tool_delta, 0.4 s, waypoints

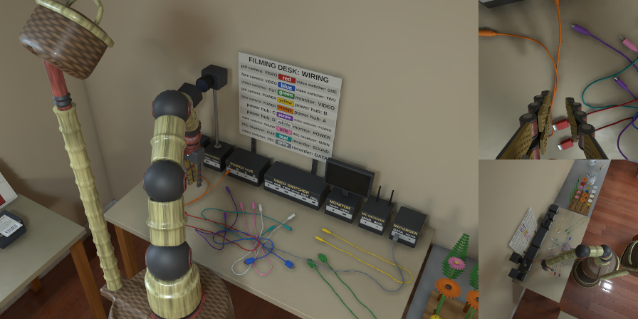R -195 1294 1472, 1 100 1, 76 0 -65, 24. Base. Camera 2271, -1 63 78, 100 1 0

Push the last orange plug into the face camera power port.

R491499511500499501500 B500500500
